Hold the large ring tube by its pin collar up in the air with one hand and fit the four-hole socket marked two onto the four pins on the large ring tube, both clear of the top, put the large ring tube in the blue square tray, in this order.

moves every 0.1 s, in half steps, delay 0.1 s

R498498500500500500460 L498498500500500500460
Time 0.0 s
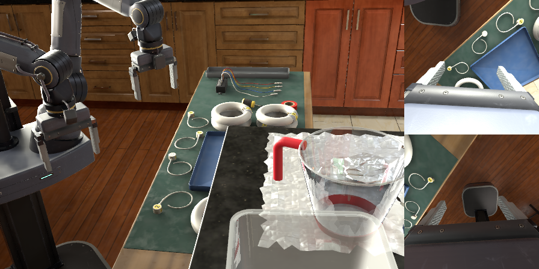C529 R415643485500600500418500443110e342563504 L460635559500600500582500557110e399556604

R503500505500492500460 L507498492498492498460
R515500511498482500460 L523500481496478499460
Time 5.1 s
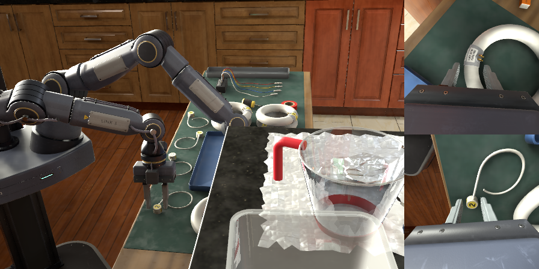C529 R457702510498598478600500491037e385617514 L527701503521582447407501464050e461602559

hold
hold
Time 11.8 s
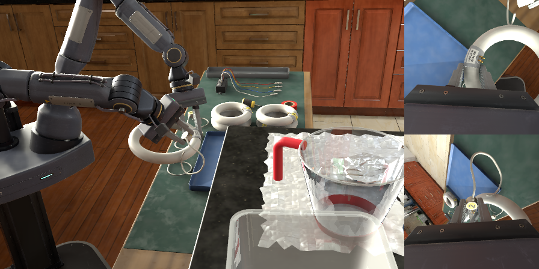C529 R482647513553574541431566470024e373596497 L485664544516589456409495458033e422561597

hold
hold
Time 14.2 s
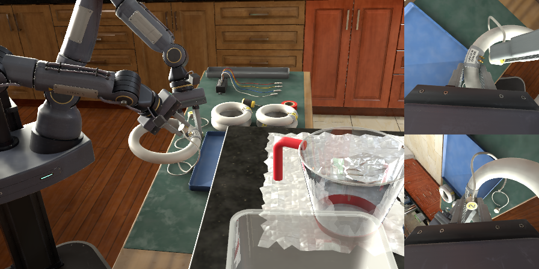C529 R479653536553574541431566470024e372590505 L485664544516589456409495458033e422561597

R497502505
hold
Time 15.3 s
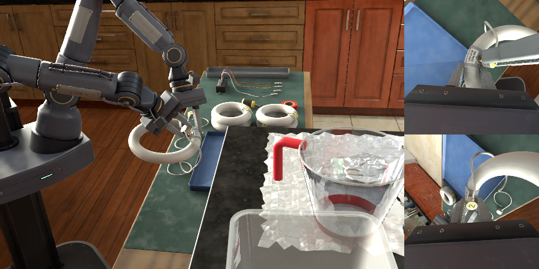C529 R481656537555574539430566473024e373591508 L485664544516589456409495458033e422561597

R502504502
R502506502
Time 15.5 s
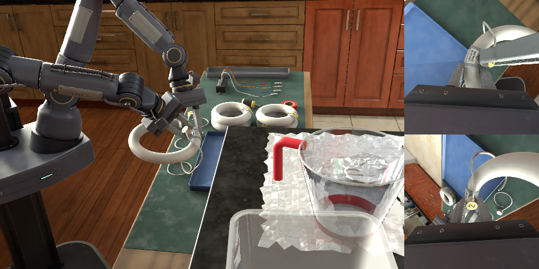C529 R481656537555574539430566473024e374592508 L485664544516589457409496458033e422561597

R505506503502500498500
R505508503502498498500
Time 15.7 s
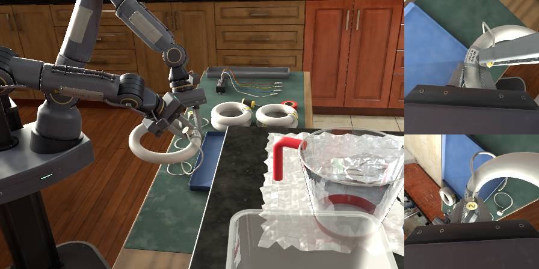C529 R482657537555574539430566473024e374593508 L485664544516589457410496457033e422561597

R506510501502498500500
R507514503502500500500
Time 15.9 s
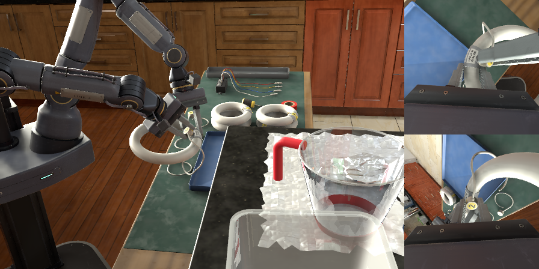C529 R482657538555573540430567473024e375594507 L485664544517589457410496457033e422561597

R507516503502500498500
R507516503502500498500
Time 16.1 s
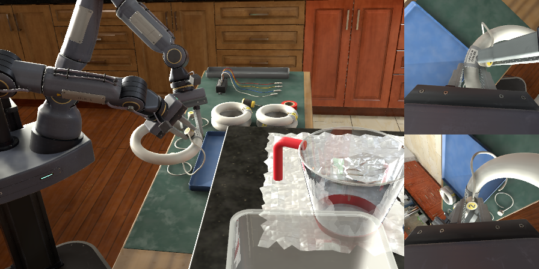C529 R483658538554573541431567473024e375595507 L486664544517589458410497456033e422561597

R507516503
R507516503502500500500
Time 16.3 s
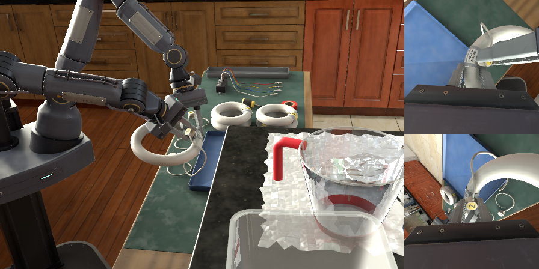C529 R483659538555572542431567474024e376596506 L486664544517589458410497456033e422561597

hold
R505512503
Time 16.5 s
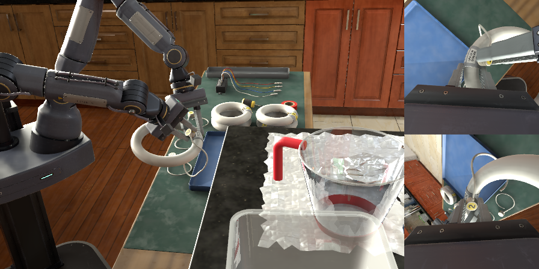C529 R484659538555572543431568474024e376596506 L486665544517589458410497456033e422561597

hold
hold
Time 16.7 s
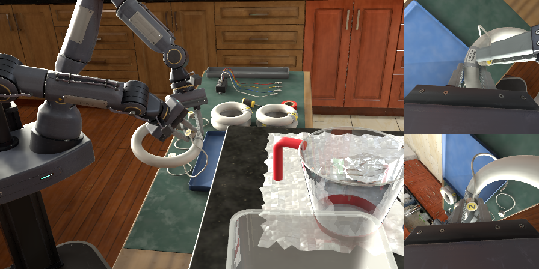C529 R484659538555572543431568474024e376597506 L486664544518589458410497456033e422561597

hold
R500506502494508493500 L487492495495504507500
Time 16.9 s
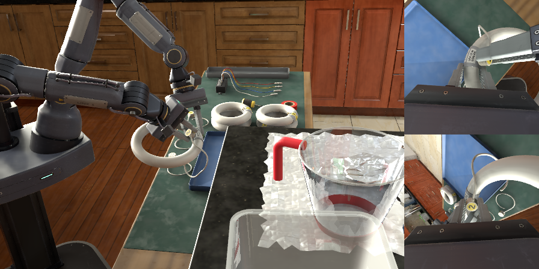C529 R484659538555572543431568474024e376597506 L486664544518589458410497456033e422561597

R498504500491516488500 L487492495494504511500
R498504500492512500500 L489490496496506499500
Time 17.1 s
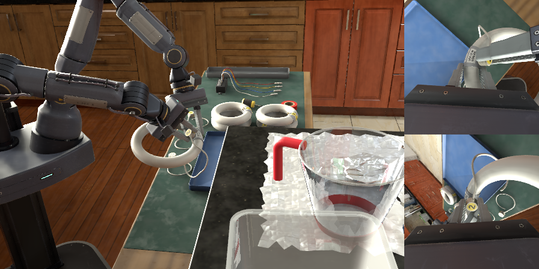C529 R484659537558571540432569475024e374593507 L486664544515589457410494456033e423562597

R498504500495502513500 L493490495499506486500
R500506502499500504500 L491492496500502498500
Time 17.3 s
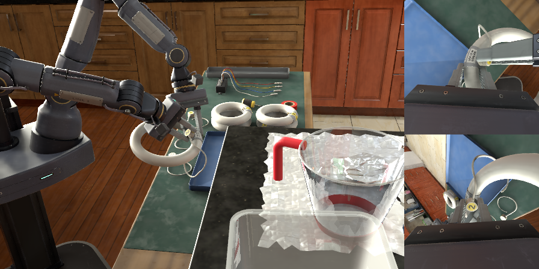C529 R483659537558573536430568476024e375593509 L485664544517589457410496457033e422561597

R500506502501504487500 L489494498497500513500
R502506502501502496500 L491494496497502505500
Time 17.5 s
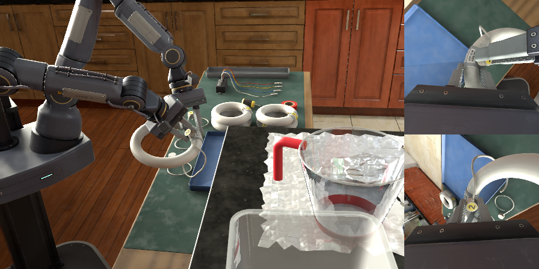C529 R484659537558573536430568476024e374592508 L485664544517589458410496457033e423562597

R502506502499498513500 L493492497498506488500
R500504502499498504500 L491492498497504496500
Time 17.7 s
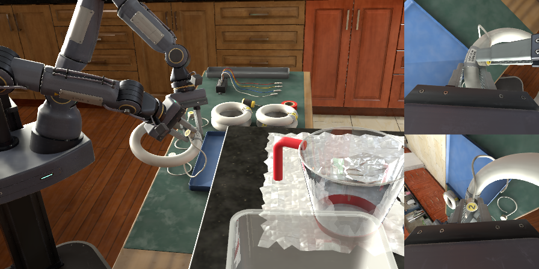C529 R484660537558573536430568476024e375594509 L485664544517589457410497457033e422561597

R501506504501504487500 L489494498495500515500
R502506500501502496500 L491494496497502507500
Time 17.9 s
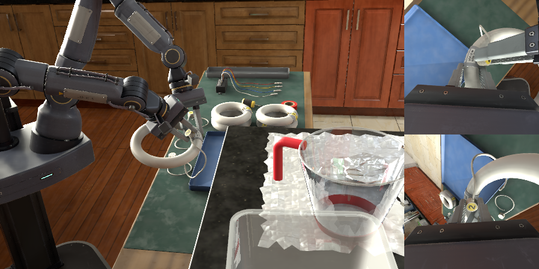C529 R484660538558573536431568476024e374593508 L485664544517589457410496457033e423562597

R502506502497498513500 L493492497499506488500
R500504502498498502500 L491492498499504496500
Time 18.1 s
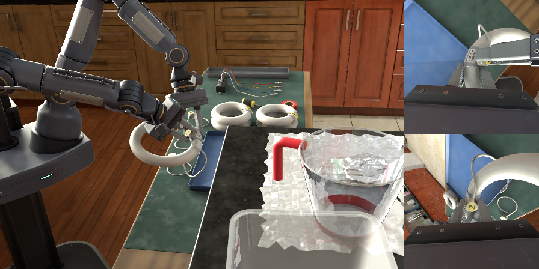C529 R484660537558573537430568476024e375594509 L485664544517589457410496457033e422561597

R500504502501504485500 L487494499497502515500
R500506500501502494500 L489494494498502509500
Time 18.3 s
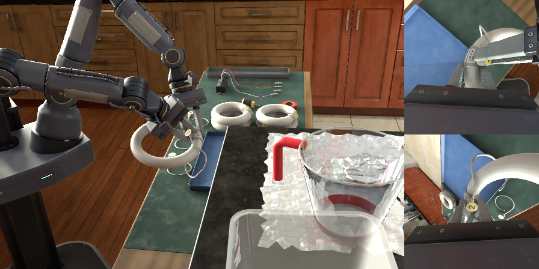C529 R484660538558572537431568476024e374593508 L485664544517589457410496457033e423562597

R502506502498498509500 L493492497498504492500
L493492497498504492500
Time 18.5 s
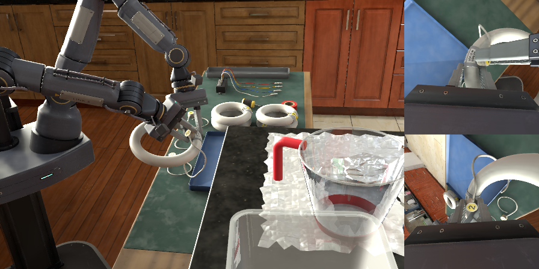C529 R484660537559572537431568476024e375594509 L485664544516589457410495457033e422561597

R500506502500502498500 L491492498496504503500
hold
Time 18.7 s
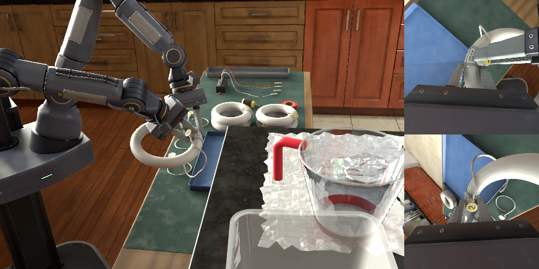C529 R484660538557574537430567475024e375594509 L485664544518589457410497457033e422561597

hold
hold
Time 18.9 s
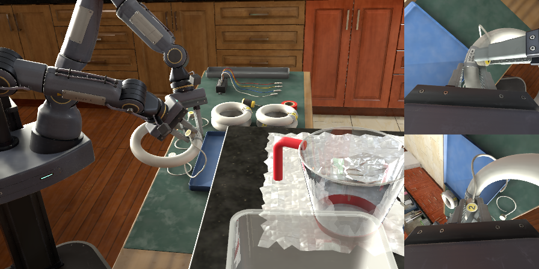C529 R484660538558572537431568476024e375593509 L485664544517589457410496457033e422561597

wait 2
R496502501
R494498499
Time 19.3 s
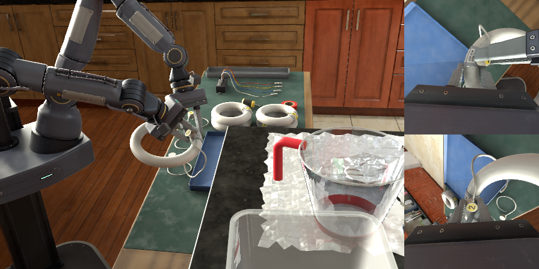C529 R484660537558573536431568476024e375593509 L485664544516589457410496457033e422561597

R492494500
R492494500
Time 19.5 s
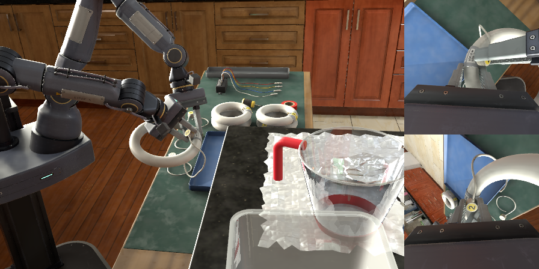C529 R483659537559573536430568476024e374592509 L485664544516588456409496458033e422561597

R494494499500498500500
R494494499
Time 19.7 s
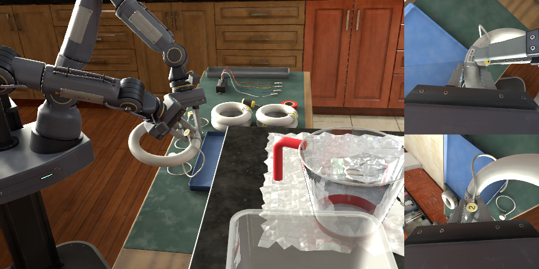C529 R483659537558573536430568476024e374592509 L484664544516588456409495458033e422561597

hold
hold
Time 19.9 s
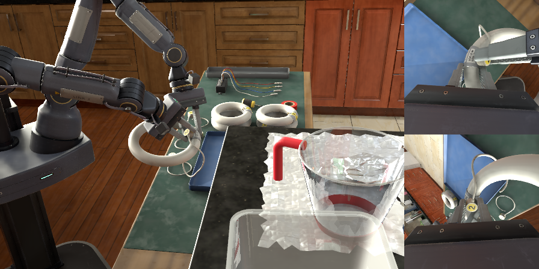C529 R483659537558573536430568476024e374592509 L484663544515588456409495459033e422561597

R494496501500500500510
hold
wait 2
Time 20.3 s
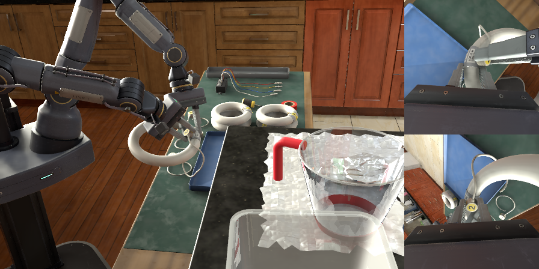C529 R483659537558573536430568476026e374592509 L484663544515588455409495459033e422561597

hold
hold
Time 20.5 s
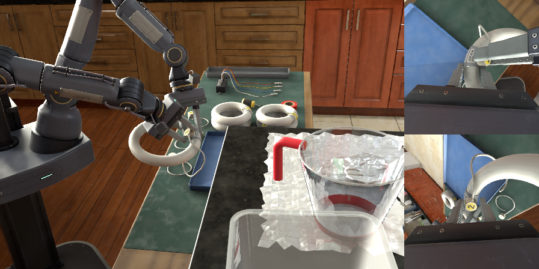C529 R483659537558573536430568476034e374592509 L485664544516588456409495458033e422561597

R496494499
R484480491
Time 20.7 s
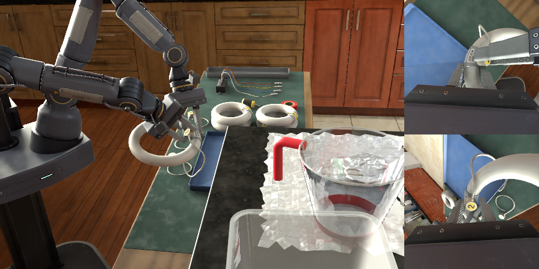C529 R482659537558573536430568476034e374592508 L485664544516588456409495458033e422561597

R468460482 L500498502
R453442473 L516500509
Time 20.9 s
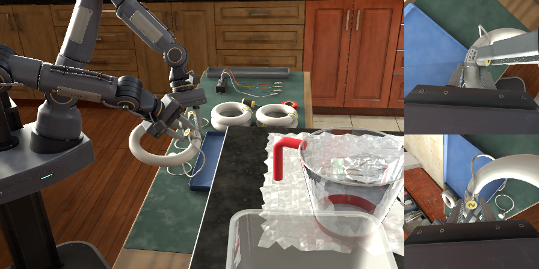C529 R480655535558573536430568476034e371588507 L485664544516588456409495458033e422561597

R447436470 L537504519498502500500
R458452476 L565508529496506499500
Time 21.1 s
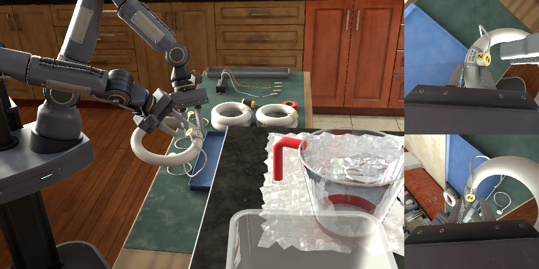C529 R475649532559573536431568476034e366582504 L489664545515588455409495459033e425563598

R475472487 L588512539493508497500e564546523
L597518543493510497500e569556528
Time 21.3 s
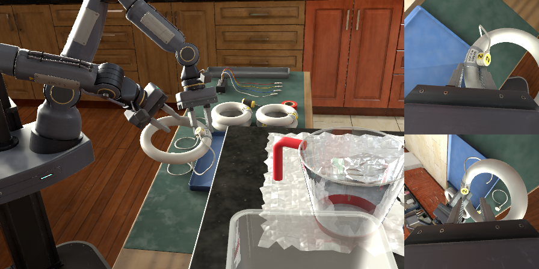C529 R472646530558573536430568476034e363579503 L498666549514587453408495462033e431567600

R496496499 L597522545491510498500e571564528
L595524541491510496500e570570524
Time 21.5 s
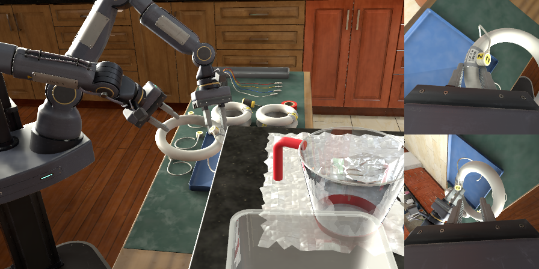C529 R472645530558573536430568476034e363579503 L508668554513586450406494466033e438574602

L593528542491512496500e568578524
L588536539491512494500e568588522
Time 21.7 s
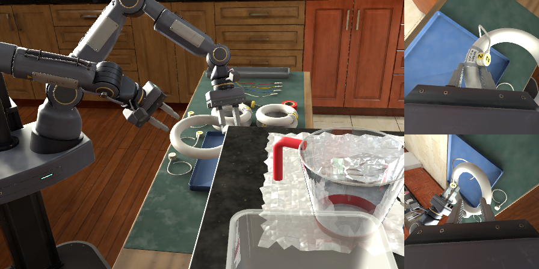C529 R472645530558573536430568476034e362579503 L518671558512584447405494470033e446581605

L588544539489512494500e568602521
L581554534489512494500
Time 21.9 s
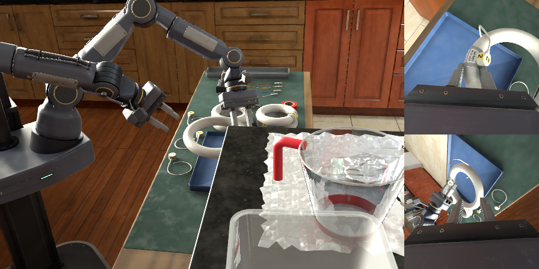C529 R472645530558573536430568476034e362579503 L528676562511582443403495475033e452591607

L574562531491512496500
L556566525493510495500
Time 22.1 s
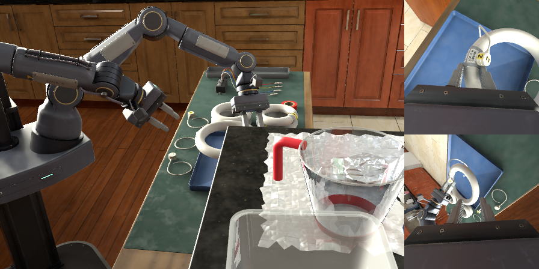C529 R472645530558573536430568476034e362579503 L536683566509579440402496480033e459604608

L541564518493506495500
L522554510
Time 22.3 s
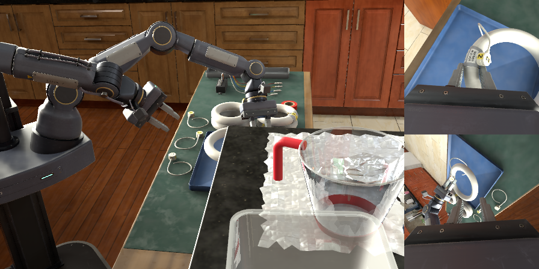C529 R472645530558573536430568476034e362579503 L540690568508578438402497483033e463614607

L511542504
L502530502
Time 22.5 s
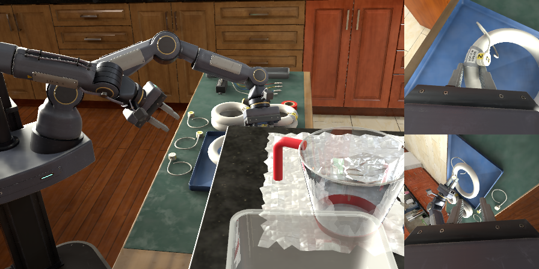C529 R472645530558573536430568476034e362579503 L542695568509577437402497483033e464619607

L498522502
L498512502
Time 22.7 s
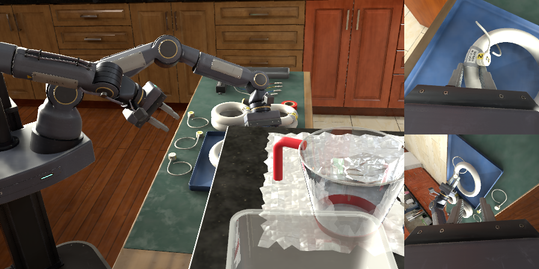C529 R472645530558573536430568476034e362579503 L542697568509577437402497483033e465621606

hold
hold
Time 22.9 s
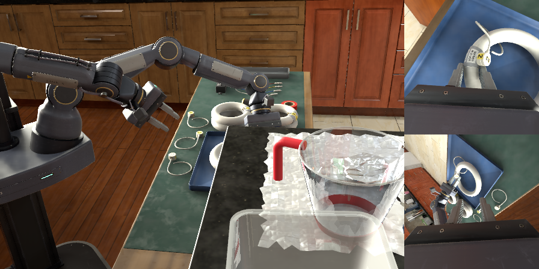C529 R472645530558573536430568476034e362579503 L542698568509577437402497483033e465622606

hold
L496498501
L496502501
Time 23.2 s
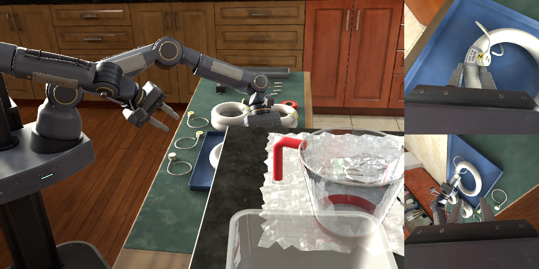C529 R472645530558573536430568476034e362579503 L542698568509577437402497483033e465622606

L498506500500500502500
L498508500
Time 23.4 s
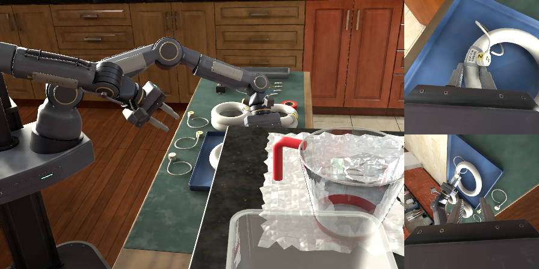C529 R472645530558573536430568476034e362579503 L542699569508578437402497483033e465622606

L498508500
L496508501
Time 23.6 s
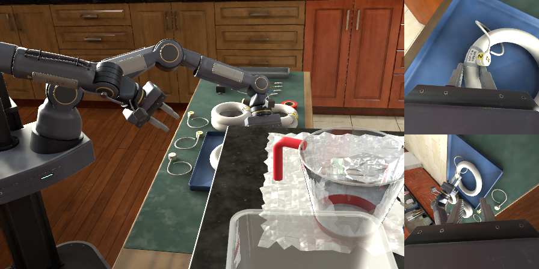C529 R472645530558573536430568476034e362579503 L542700568508577437402496483033e465624606

L496508501
L498496500500500500500
